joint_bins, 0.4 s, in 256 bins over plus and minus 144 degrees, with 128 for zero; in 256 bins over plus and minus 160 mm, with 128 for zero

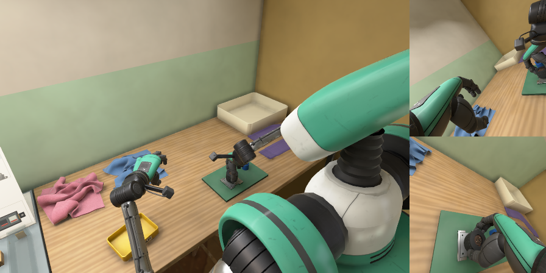R joints 98 31 -108 112 48 -88 114, 487 -78 850, 0 -1 -100, 89 -45 0, 39, tips 17 19 124, 24 73 125, 5 73 124, -10 40 59, -21 39 54. L joints 15 31 7 117 72 -59 -31, 533 201 969, 43 -38 -82, -61 55 -58, 53, tips 15 -13 124, 23 -81 125, 6 -81 126, -10 -40 66, -22 -39 59. Torso joints 233. Base. Camera -84 403 1530, 71 -44 -55, -54 -84 -2

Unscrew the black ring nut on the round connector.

131 140 125 131 130 158 87 66 125 113 135 129 136 130 129 135 131 128 129 127 128 129 127 128 128 128 128 128 128 128 141 128 128 128 128 128 128 128 128 128 128 128 128 128 128 128 128 128 128 128
